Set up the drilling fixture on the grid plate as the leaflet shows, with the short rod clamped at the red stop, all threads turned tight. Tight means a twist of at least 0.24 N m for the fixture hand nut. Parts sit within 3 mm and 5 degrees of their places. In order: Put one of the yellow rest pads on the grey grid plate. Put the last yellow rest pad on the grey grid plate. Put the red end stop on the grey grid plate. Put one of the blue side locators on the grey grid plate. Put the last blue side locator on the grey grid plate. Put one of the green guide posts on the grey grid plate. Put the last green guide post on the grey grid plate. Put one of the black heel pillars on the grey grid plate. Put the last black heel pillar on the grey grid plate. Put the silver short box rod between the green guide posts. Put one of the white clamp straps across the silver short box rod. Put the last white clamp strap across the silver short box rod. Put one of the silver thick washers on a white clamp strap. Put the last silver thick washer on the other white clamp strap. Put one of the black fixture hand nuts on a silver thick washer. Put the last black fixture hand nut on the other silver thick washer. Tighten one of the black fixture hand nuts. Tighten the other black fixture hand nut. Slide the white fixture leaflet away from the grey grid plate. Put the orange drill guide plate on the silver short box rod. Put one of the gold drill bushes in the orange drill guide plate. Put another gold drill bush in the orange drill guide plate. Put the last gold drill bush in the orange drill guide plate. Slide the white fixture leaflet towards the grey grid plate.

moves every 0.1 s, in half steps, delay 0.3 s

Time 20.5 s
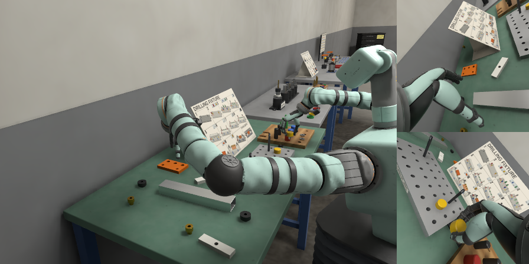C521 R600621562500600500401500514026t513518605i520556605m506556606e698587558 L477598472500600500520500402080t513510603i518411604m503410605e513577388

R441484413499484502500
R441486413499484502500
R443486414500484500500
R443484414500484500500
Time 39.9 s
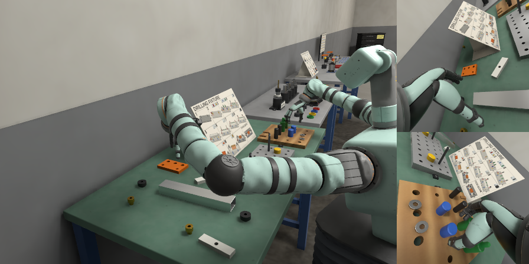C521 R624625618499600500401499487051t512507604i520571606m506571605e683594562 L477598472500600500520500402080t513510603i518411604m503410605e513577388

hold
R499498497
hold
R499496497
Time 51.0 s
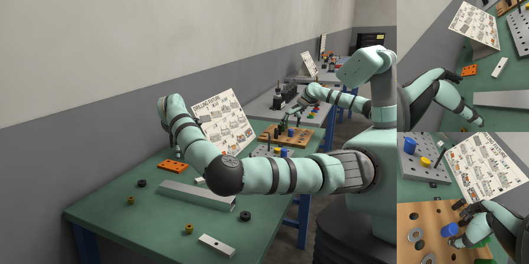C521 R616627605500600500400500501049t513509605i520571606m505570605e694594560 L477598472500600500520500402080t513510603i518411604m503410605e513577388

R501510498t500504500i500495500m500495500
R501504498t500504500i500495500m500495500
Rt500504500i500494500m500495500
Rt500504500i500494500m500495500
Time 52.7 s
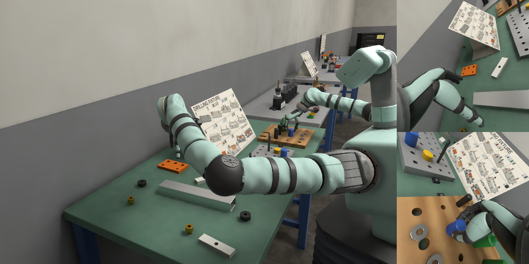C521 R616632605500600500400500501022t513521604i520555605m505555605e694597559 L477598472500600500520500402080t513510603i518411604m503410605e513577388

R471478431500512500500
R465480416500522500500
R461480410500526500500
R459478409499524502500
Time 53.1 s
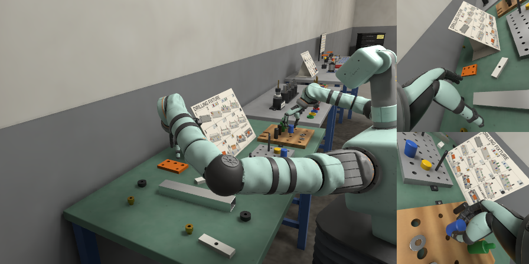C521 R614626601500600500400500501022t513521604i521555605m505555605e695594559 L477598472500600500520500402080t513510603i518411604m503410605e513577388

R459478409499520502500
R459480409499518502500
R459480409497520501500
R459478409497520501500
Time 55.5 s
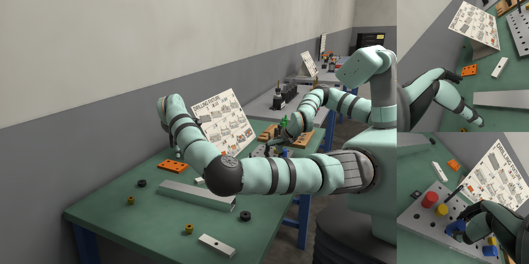C521 R569626504500600500429500571022t514521604i521555605m505555605e629572547 L477598472500600500520500402080t513510603i518411604m503410605e513577388

hold
R504496500
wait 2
R504500502501500503500
R504504502503500504500
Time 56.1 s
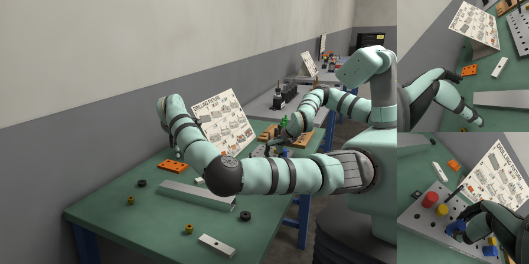C521 R569626503500600500429500571022t514521604i521555605m505555605e629572547 L477598472500600500520500402080t513510603i518411604m503410605e513577388

R504504502
R503504499
R503504499
R503504499
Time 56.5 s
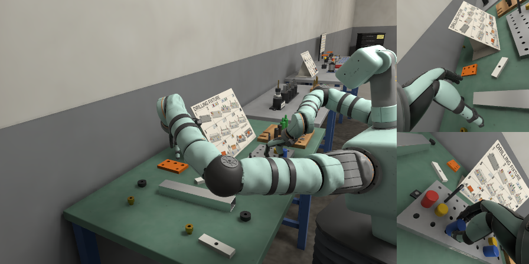C521 R569627504499600501429498571022t514521604i521555605m505555605e629573547 L477598472500600500520500402080t513510603i518411604m503410605e513577388

hold
hold
hold
R504506500
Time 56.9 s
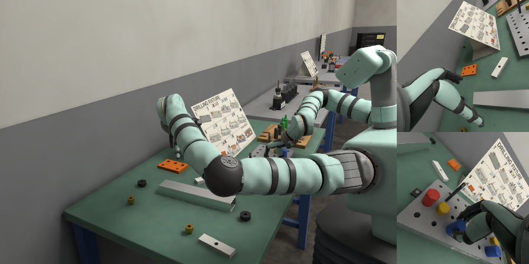C521 R569629504499600501429498571022t514521604i521555605m505555605e629574547 L477598472500600500520500402080t513510603i518411604m503410605e513577388

R504514500
R503512499
R503506499
hold
hold
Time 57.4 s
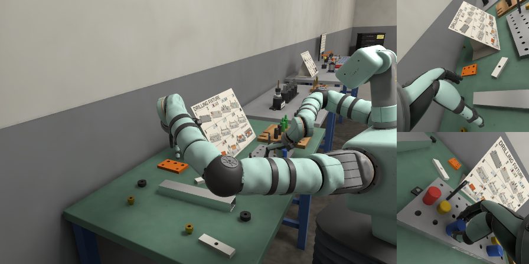C521 R569631504499600501429498571022t514521604i521555605m505555605e628576547 L477598472500600500520500402080t513510603i518411604m503410605e513577388

Rt500510498i498494498m500495498
R503496499t500504499i499498499m500498499
Rt500499500i500501500m500501500
Rt500499500i501501500m500501500
R503494499t500498500i501502500m500502500
R503488499t500498500i500502500m500502500
R504466502t500494500i500507500m500507500
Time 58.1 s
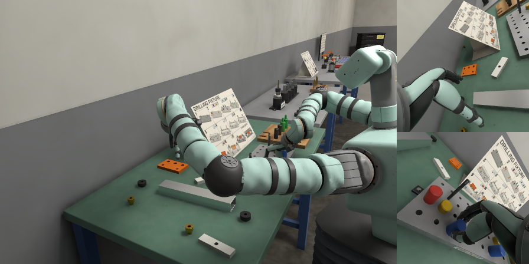C521 R569632504499600501429498571024t513520604i520556605m505556606e628576547 L477598472500600500520500402080t513510603i518411604m503410605e513577388

R505442507t500490500i499512500m500512500
R515428528t500490500i499512500m500512500e535468516
R523426555t500494500
R529444578
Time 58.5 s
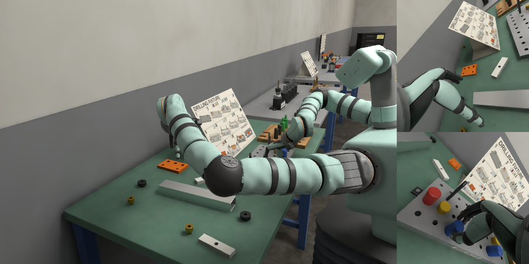C521 R569629504499600501429498571030t513517604i521559606m505559606e629574547 L477598472500600500520500402080t513510603i518411604m503410605e513577388

R534464594
R536482600
R538490601
R538494601e584538526
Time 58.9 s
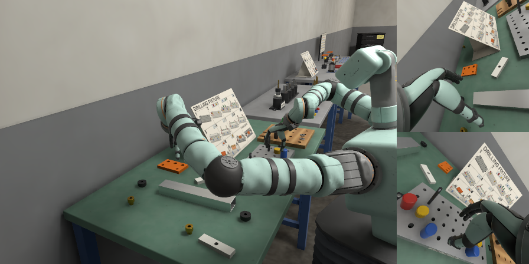C521 R572616513499600501429498571050t513508604i520570606m505570606e641568553 L477598471500600500520500402080t513510603i518411604m503410605e513577388

R537498598
R538498601
R537498603501502498500
R538498601
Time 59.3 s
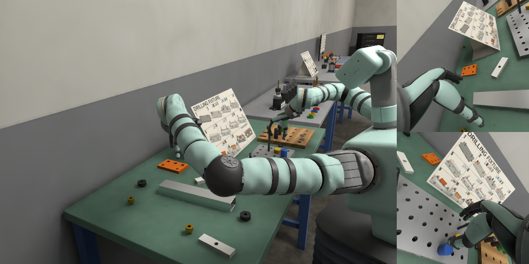C521 R580612538499600501429499570051t513508604i520571606m505571606e661574561 L477598472500600500520500402080t513510603i518411604m503410605e513577388

R538498601500500500500
R538498601
R536498600
R536496600
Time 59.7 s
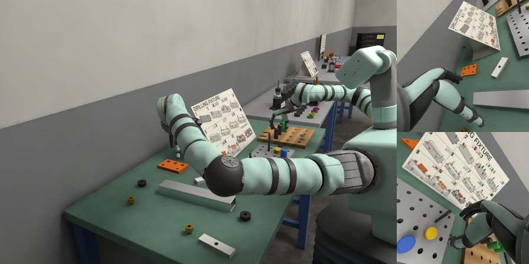C521 R588612560500600501429499571051t513508604i520571606m505571606e677578562 L477598472500600500520500402080t513510603i518411604m503410605e513577388

R537496598
R537498598
R536498600
R536500600
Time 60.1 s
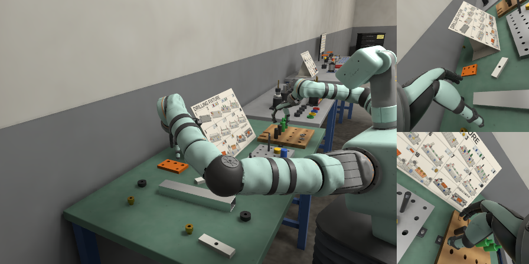C521 R595612580500600500429500571051t513508604i520571606m505571606e687581561 L477598472500600500520500402080t513510603i518411604m503410605e513577388

R537504598
R534512594500502500500
R531522584
R521530556
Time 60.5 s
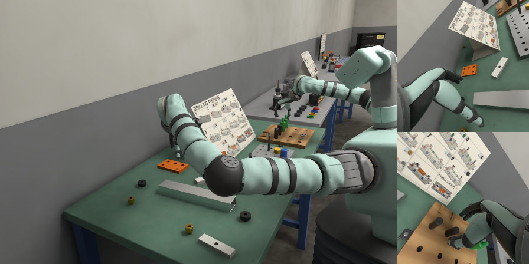C521 R604612606500600500429500571051t513508604i520571606m505571606e688583561 L477598472500600500520500402080t513510603i518411604m503410605e513577388

R511534531503500499500
R505520512
hold
R500498496
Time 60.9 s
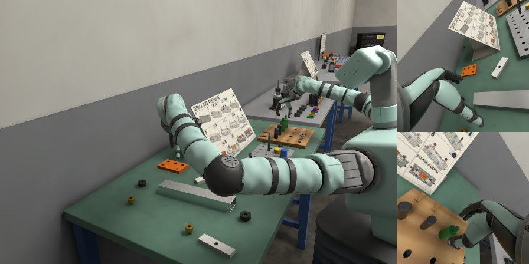C521 R610618624500600499430500571051t513508604i520571606m505571606e684587562 L477598472500600500520500402080t513510603i518411604m503410605e513577388

hold
hold
hold
R499496497
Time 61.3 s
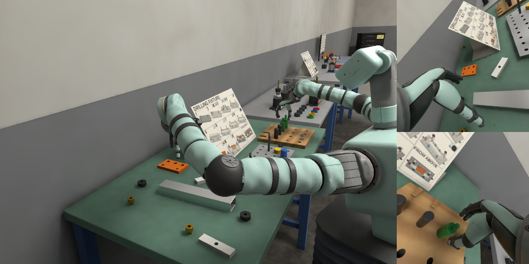C521 R611621625500600500430500571051t513508604i520571606m505571606e683588562 L477598472500600500520500402080t513510603i518411604m503410605e513577388

hold
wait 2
R500510496t499506500i500495500m500495500
R499524493
R500528496t500506500m500494500
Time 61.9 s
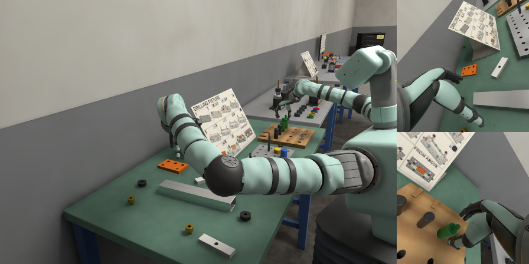C521 R611621625500600500430500571051t513508604i520571606m505571606e683588562 L477598472500600500520500402080t513510603i518411604m503410605e513577388

R504526497t500504500i500495500m500494500
R504518497t500504500i500495500m500494500
R501510498t500504500i500495500m500494500
R501504498t500504500i500494500m500494500
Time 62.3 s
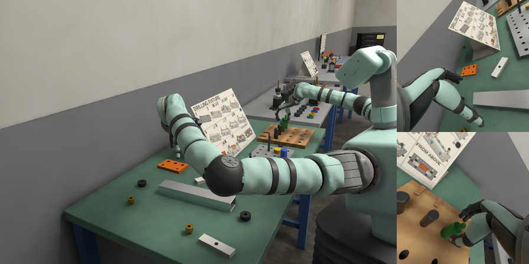C521 R610625625500600500430500571041t513513604i520566606m505566606e684590562 L477598472500600500520500402080t513510603i518411604m503410605e513577388

Rt500504500i500494500m500494500
Rt500504500i500494500m500499500
Rt500504500i500494500m500500499
Rt500502500i500494500
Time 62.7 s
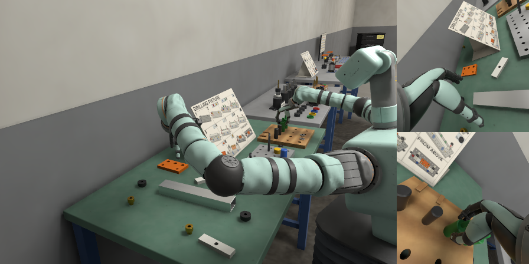C521 R610629625500600500430500571032t513517604i520561606m505560606e684592562 L477598472500600500520500402080t513510603i518411604m503410605e513577388

Rt500503499i500498499m500496499
Rt501508498i499496498m500493498
Rt501510498i499495498
hold
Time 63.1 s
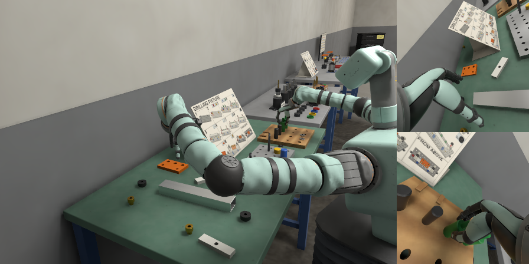C521 R610629625500600500430500571025t513520605i520555606m505558605e684592562 L477598472500600500520500402080t513510603i518411604m503410605e513577388

hold
R501492498
R501486498t500510498
R502470496t501511497i499494498m500494498
R502452496t501512497m500493498
R499432493500502500500t501513496i499493498
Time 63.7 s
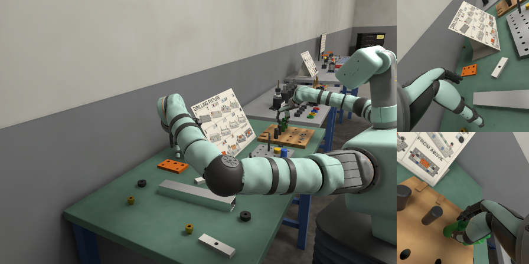C521 R610628625500600500430500571023t513521604i520555605m505556605e684592562 L477598472500600500520500402080t513510603i518411604m503410605e513577388

R496418487500506500500
R485412468500508500500
R475414449500508500500
R466430431500510500500
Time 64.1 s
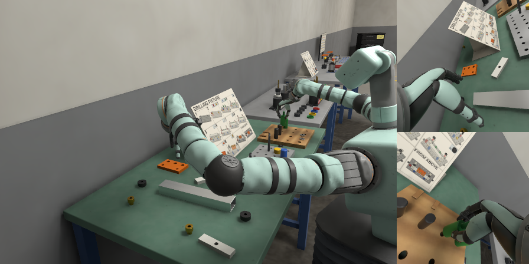C521 R610617624500600500431500572022t513521604i520554605m506556605e683588562 L477598472500600500520500402080t513510603i518411604m503410605e513577388

R460450416500510500500
R456470407500508500500e488476498
R452484405499508502500
R451492404497508501500
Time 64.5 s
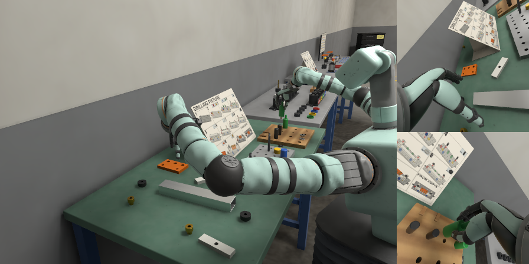C521 R605603614500600500435500576022t513521604i520554605m506556605e682580562 L477598472500600500520500402080t513510603i518411604m503410605e513577388

R452494403498506499500
R452494405500506500500
R452494405500508500500
R453494404498508499500
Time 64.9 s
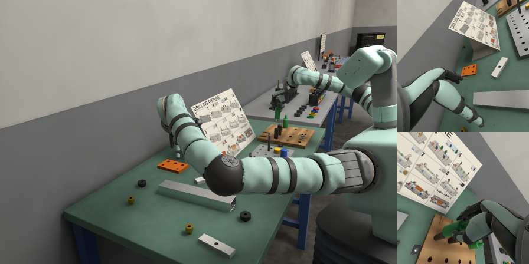C521 R594599594500600500440499580022t513521604i520554605m506556605e679576562 L477598472500600500520500402080t513510603i518411604m503410605e514577388

R453494404497506501500
R452494405499506502500
R452494405500506500500
R455494404498508499500
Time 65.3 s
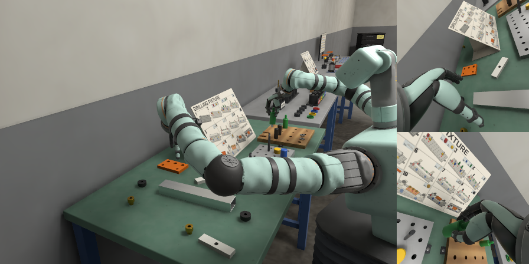C521 R582599571500600501446500584022t513521604i520554605m506556605e669572561 L477598472500600500520500402080t513510603i518411604m503410605e514577388

R455494404498508499500
R454498406500508500500
R456508407499508502500
R458526413499508502500t501513497i499494499m499492497
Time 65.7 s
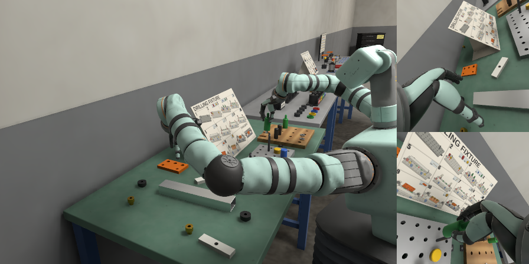C521 R572599552500600500450500587022t513521604i520554605m506556605e654565557 L477598472500600500520500402080t513510603i518411604m503410605e514577388

R464544422499510502500
R474562441499510502500e439526470
R482572461500508500500
R492566480
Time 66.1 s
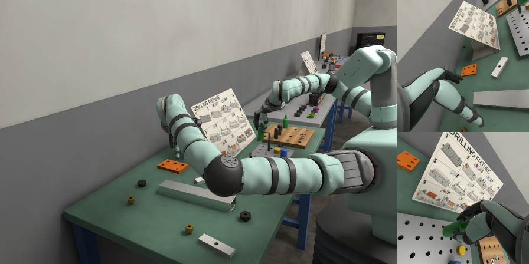C521 R560604530500600500456500590022t513521604i520554605m505556605e637559548 L477598471500600500520500402080t513510603i518411604m503410605e513577388

R500550491499502502500
R504524497499502502500
R505502498
hold
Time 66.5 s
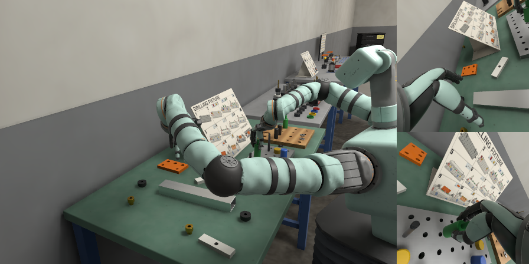C521 R556620522501600500461500592022t513521604i520554606m505556605e627565543 L477598472500600500520500402080t513510603i518411604m503410605e513577388

hold
hold
hold
R504496502
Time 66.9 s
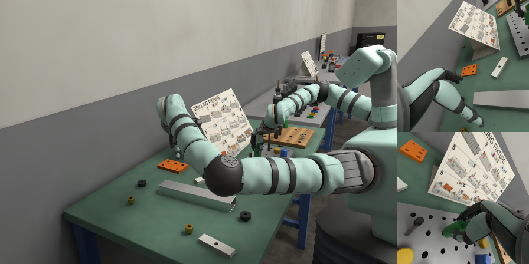C521 R556622522500600500462500592022t513521604i520554606m505556605e626567543 L477598472500600500520500402080t513510603i518411604m503410605e514577388

hold
R504494500
R504494500
hold
hold
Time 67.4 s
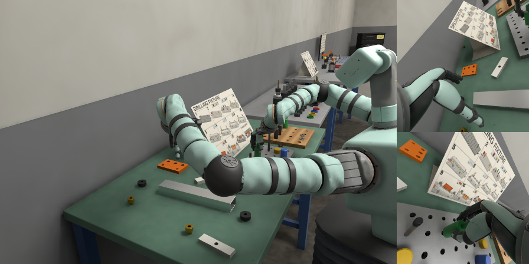C521 R556622522500600500462500592022t513521604i520554606m505556605e626567544 L477598472500600500520500402080t513510603i518411604m503410605e513577388

R500500500503500499500
R500502500504500497500
R501502498
R503502499
